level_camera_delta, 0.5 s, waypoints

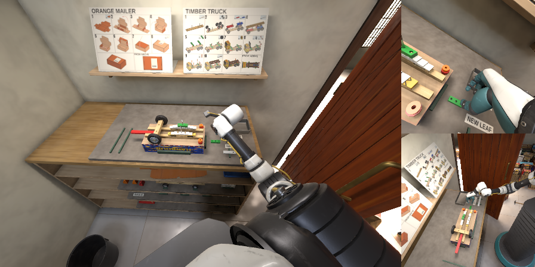R 89 564 569, -15 99 1, 4 0 100, 13, tips 15 27 124, 15 66 126, 6 43 74, -10 40 66, -21 39 59. Base. Head -33 46. Camera 689, 0 72 69, 100 0 0

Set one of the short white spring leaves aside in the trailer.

R436408491501500499501t500500500i500501500m500500500l501500499 B500500500
